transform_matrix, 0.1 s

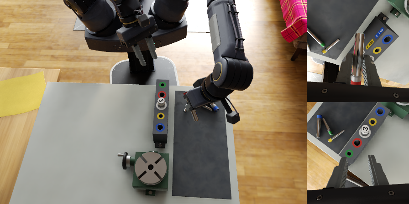R 445 33 233, 42 23 -88, 50 -86 1, 34. L 608 148 184, -18 -29 -94, 33 -92 22, 17. Camera 957 19 874, -48 2 -88, 12 99 -5
right matrix: 0.757 0.504 0.415 0.445 0.446 -0.864 0.234 0.033 0.477 0.008 -0.879 0.233; gripper: 0.034
left matrix: 0.926 0.333 -0.176 0.608 0.275 -0.918 -0.287 0.148 -0.257 0.217 -0.942 0.184; gripper: 0.017

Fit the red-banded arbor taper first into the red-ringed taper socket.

right matrix: 0.695 0.510 0.507 0.421 0.421 -0.860 0.288 0.027 0.583 0.013 -0.812 0.250
left matrix: 0.861 0.447 -0.244 0.564 0.342 -0.862 -0.373 0.121 -0.377 0.238 -0.895 0.192; gripper: 0.000
